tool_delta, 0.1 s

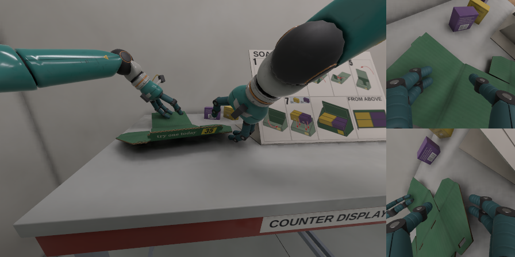R 95 111 368, -22 63 74, 65 66 -37, 66, tips 0 -42 146, 12 41 147, -12 40 146. L -80 108 514, 60 74 30, 66 -24 -71, 66, tips 0 42 145, 12 -41 146, -12 -40 147. Base. Head 7 19. Camera 159, 0 32 95, 100 0 0

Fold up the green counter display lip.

R499490509500499499499t500500500i500500500m500500500 L511508485500500500501t500500500i500499500m500500500 B500500500
